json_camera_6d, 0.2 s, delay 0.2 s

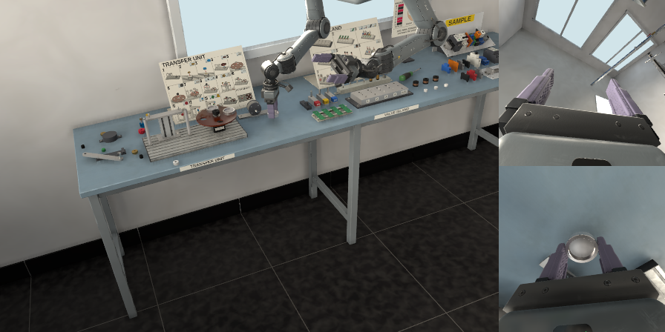R 110 -247 2195, 9 83 55, -26 55 -79, 53. L 253 -334 1623, -84 10 -53, 41 77 -50, 94. Base. Camera 1871, -9 -83 -55
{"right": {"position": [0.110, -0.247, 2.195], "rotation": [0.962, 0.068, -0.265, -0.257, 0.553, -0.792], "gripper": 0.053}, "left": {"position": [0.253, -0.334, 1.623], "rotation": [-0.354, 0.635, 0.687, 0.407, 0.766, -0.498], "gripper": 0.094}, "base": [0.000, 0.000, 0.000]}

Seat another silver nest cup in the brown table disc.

{"right": {"position": [0.028, -0.270, 2.141], "rotation": [0.961, 0.056, -0.272, -0.255, 0.565, -0.785], "gripper": 0.043}, "left": {"position": [0.252, -0.334, 1.623], "rotation": [-0.354, 0.635, 0.687, 0.407, 0.766, -0.498], "gripper": 0.094}, "base": [0.000, 0.000, 0.000]}
